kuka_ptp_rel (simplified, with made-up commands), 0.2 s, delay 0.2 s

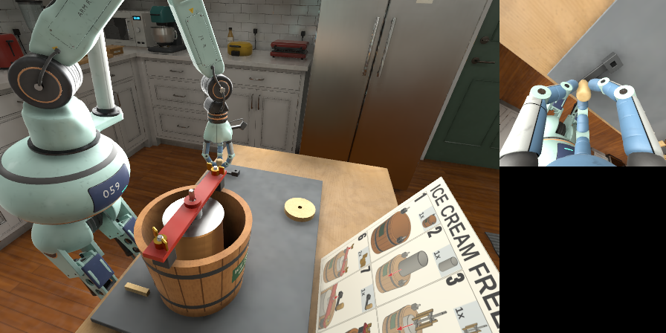R joints -32 31 125 -11 19 116, 317 212 47, -1 0 -100, 29 -96 0, 19, tips 0 -16 147, 16 9 147, -15 9 147. Torso joints 291. Base. Camera 616 -480 499, -23 82 -53, 96 28 2

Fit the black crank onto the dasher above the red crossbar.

PTP_REL {A1 -0.02, A2 -0.27, A3 0.05, A4 0.11, A5 0.21, A6 -0.09}
GRIP(1.8)
